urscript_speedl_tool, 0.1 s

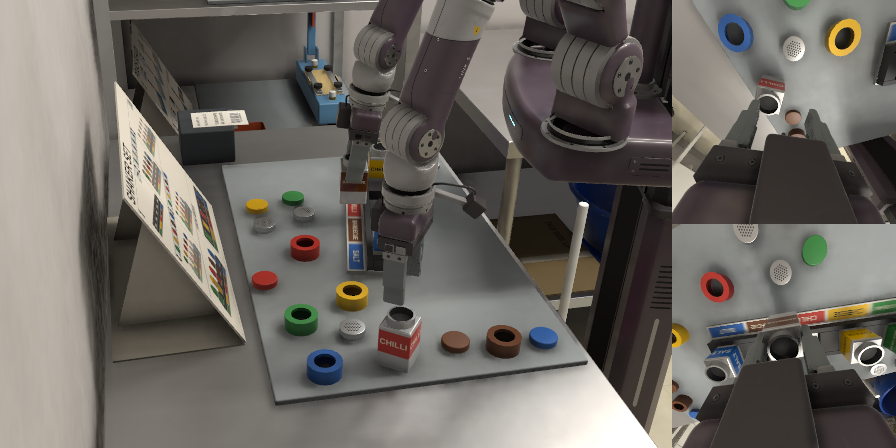R 48 677 1351, -15 99 0, -3 -1 100, 47. L 110 666 983, 1 100 0, 38 -1 93, 66. Base. Camera 796, 1 51 86, 100 -2 0

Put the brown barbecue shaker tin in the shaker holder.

speedl(in_tool([-0.167, -0.117, 0.004, 0.00, 0.01, 0.07]), a=5) # right
rq_move(153) # right
speedl(in_tool([-0.030, -0.063, 0.048, -0.04, 0.00, 0.11]), a=5) # left
rq_move(76) # left
set_base([0.000, 0.000, 0.00])
